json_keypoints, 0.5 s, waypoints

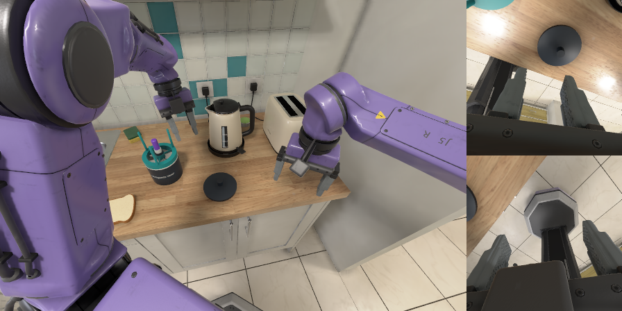R 424 2 1134, 0 0 -100, 0 -100 0, 94. L 441 350 1155, -7 -22 -97, 80 -59 8, 44. Base. Camera 123 35 1482, 63 31 -71, 44 -90 0
{"right": {"points": [423.8, 2.0, 1254.0, 423.7, 59.0, 1134.0, 423.7, -55.0, 1134.0]}, "left": {"points": [448.6, 376.7, 1271.4, 466.4, 330.7, 1157.4, 414.7, 368.7, 1152.2]}, "base": [0.0, 0.0, 0.000]}

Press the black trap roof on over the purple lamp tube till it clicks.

{"right": {"points": [423.7, 2.3, 1253.9, 423.6, 59.4, 1133.9, 423.6, -54.6, 1133.9]}, "left": {"points": [457.4, 292.4, 1164.6, 461.1, 253.4, 1046.7, 441.3, 314.6, 1043.4]}, "base": [-0.1, 0.0, 0.000]}
